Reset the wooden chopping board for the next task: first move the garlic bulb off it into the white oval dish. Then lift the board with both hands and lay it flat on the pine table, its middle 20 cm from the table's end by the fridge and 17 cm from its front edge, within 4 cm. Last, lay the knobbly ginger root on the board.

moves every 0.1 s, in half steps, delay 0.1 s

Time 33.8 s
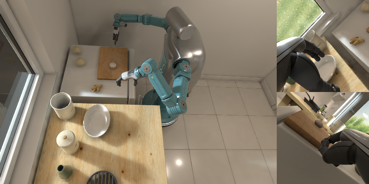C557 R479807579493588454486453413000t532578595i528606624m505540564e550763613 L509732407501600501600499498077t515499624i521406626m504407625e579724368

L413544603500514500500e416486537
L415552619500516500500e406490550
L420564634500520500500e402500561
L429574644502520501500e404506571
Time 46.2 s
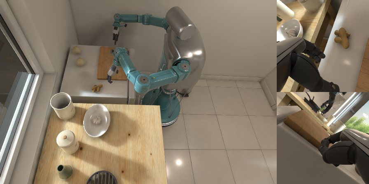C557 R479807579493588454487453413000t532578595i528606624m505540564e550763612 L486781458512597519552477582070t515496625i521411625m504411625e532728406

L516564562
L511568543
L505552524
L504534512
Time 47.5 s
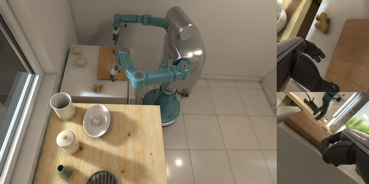C557 R479808578493588453487453413000t532578595i528606624m505540564e549763611 L488798472513597521550476583070t515496625i521411625m504411625e527736419

R502510496 L500510504
R500510496 L500510504
R500512496 L500510504
R501512498 L499512502
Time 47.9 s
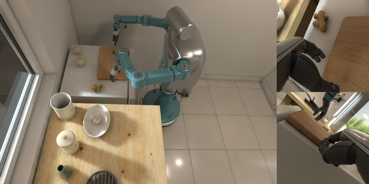C557 R479810577493588453487453413000t532578595i528606624m505540564e549764610 L488800473513597521549476583070t515496625i521411625m504411625e527737420

R500512500 L500512500
R500512500 L500512500
R500512500 L500512500
R500512500 L500512500
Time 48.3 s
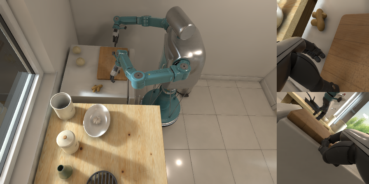C557 R479812577493588453487453413000t532578595i528606624m505540564e549765609 L488802474513597521550476583070t515496625i521411625m504411625e527738420

R500512500 L500512500
R500512500 L500512500
R500510500 L500512500
R500498500 L500500500
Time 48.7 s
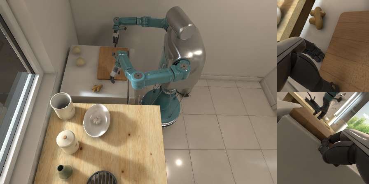C557 R479815577493588453487453413000t532578595i528606624m505540564e548766608 L488805474513597521550476583070t515496625i521411625m504411625e527740421

Ri501504497 Li500499500
Ri501504497
hold
hold
Ri500504498
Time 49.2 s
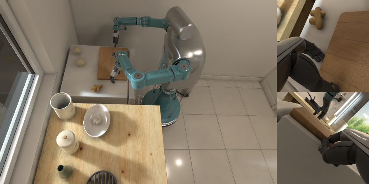C557 R479815577493588453487453413000t532578595i528607624m505540564e548766608 L488805474513597521550476583070t515496625i521411625m504411625e527740421

L500500500
R500500494 L500498506
R500500485 L499496513
R500498478 L501496520
R500496474 L500498522
R501494470i501505497 L500500522
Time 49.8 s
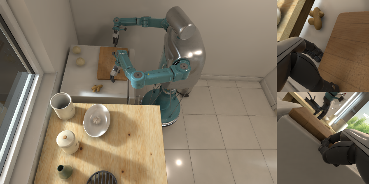C557 R479815575493588453487453413000t532578595i528605624m505540564e549766609 L488804476513597520549476584071t515496625i521409625m504411625e527740423

R501496466i502507496 L500500522502500501500i501506501
R501498466i502510495 L501500524i502511502
R499502465i503514493 L500502526i502515502
R499504465i503517491 L499502528i503519502m501506500
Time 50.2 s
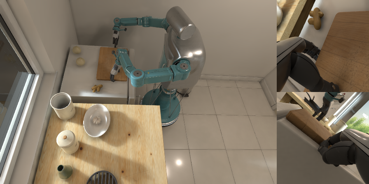C557 R480813572493588453487452413000t532577596i527596627m505540564e551767610 L488804477512597519548477585078t515496625i519399623m503407625e526740426

R501506466i503520490 L501502530i503523502m502509500
R500508474i503522491 Li505526503m502510500
Ri504524493 Li505529503m503512500
Ri505530491 Li505532502m503514500
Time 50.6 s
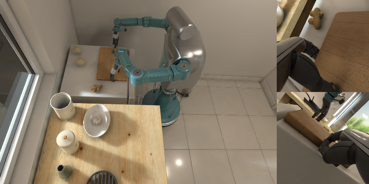C557 R480812569493588452486452413000t532578595i526588623m505540564e551767610 L488804478512598518546478586081t515496625i517396622m502403625e526740427

Ri505532492 Li504535502m503515500
Ri505535491 Li504537501m503515500
Ri505537490 L503500529i504538500m503516499
Ri505539488 Li504540499m503516499
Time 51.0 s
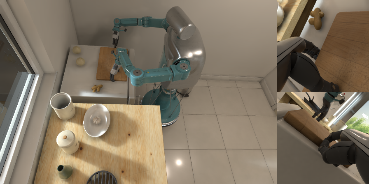C557 R480812569493588452486452413000t532578595i527589621m505540564e551767610 L487804478512598518546479586078t515496625i518399623m503406625e526740427

R501502477i505540487 Li503541498m502516499
R499498476i505541485 L504496532508510501500t500501500i504532501m502510500
R500494474i505543484 L506492533t500493500i502518502m500505500
R499486471i505544482 L506490533506510502500t501485500
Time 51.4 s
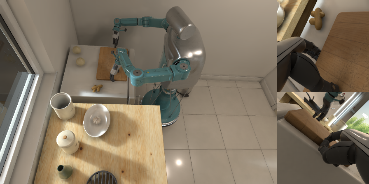C557 R480813570493588453486452413000t532578595i527592622m505540564e551767610 L487804477512598517545479587076t515496625i519401624m504408626e526740427

R499480471i505544480 L504486532t501480499i501521502m500508499
R498476473i505541481 L503484529505510504500
R498476473 L504482528503510503500t501489499i503524504
R498476473 L504482528t501497500i504522504m502511500
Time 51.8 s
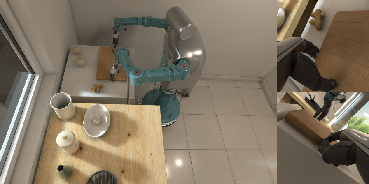C557 R480811570493589454486454412000t532578595i527595624m505540564e552766611 L487803478512598517546479586072t515485625i517395622m502402625e525740427

R500472474 L504480528502508505500t500504500i504519504m502510500
R500466474i504541481 L504472528t500508501i504518504m502509500
R500462474 L504464528t500510501i504517504
R499460476 L503464525t500509500i504517504m502509500
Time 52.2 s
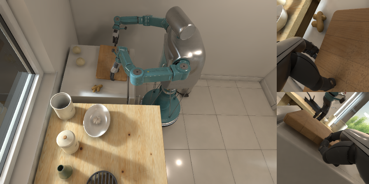C557 R480807570493589455486454412000t532578595i527595624m505540564e552765612 L488800479510598517546480586073t515484625i517393622m502400625e525738427

R499464476 L503468525t500502500i504520505m502511501
R499472476 L503474525t501492500i504525505m502514501
R499480476 L504480523t501481498i503531505m502518500
Ri505540481 L504488523t502476497i503535505m503520500e497486512
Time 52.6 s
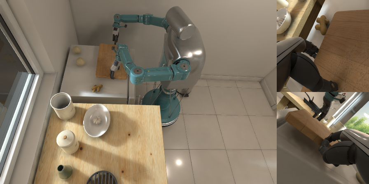C557 R480802570493589455486454412000t532578595i527596624m505540564e552763614 L487794479510598517546481586081t515490625i517391621m502398625e525736427

Lt501482497i503533504
Lt501496500i504528504m503515500
Lt500507501i504522504m502512500
R501490472i506541481 L503492525t500515502i504518504m502509500
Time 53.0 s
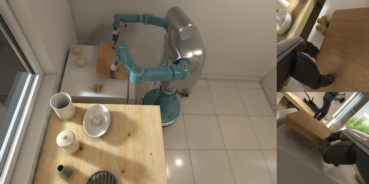C557 R480801570493589455486454412000t532578595i526595624m505540564e552763614 L488794478511598517546480587061t515474623i516395623m502401626e525734427

R502488468 L504490521t500517501i504516503
R500486463e497496501 L505488515t500514501i505516504m502508500
R500482457 L504484506
R500478446 L502480496t501500500i504521504m503512500
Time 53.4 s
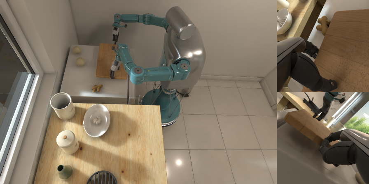C557 R480801569493589454486454412000t532578595i527595624m505540564e553762614 L488793478511598516546480586079t515489625i516391621m501399625e525734426

R502474436 L502476486t501489499i504526505m503515500e506470479
R503472428 L505472476t502478498i504533505m503519500e510458470
R505468418i505541481 L506468468t502476497i504535505m503520500
R505464407 L506466459t501486498i504532504m502518500
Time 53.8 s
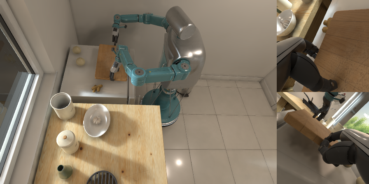C557 R480798562493589455486454412000t532578595i527595624m505540564e552762614 L488791471511598516546481587078t515488625i517391621m502398625e527729420

R504458396i505542481 L503462451t500501500i504526504m502514500
R504454389i505541481 L505460446t500510501i504522504m502512500
R505454386i505542481 L506458444t500514502i504519504m503510500
R508456385i505542481 L504460441t500515501i504517504m503509500e533476446
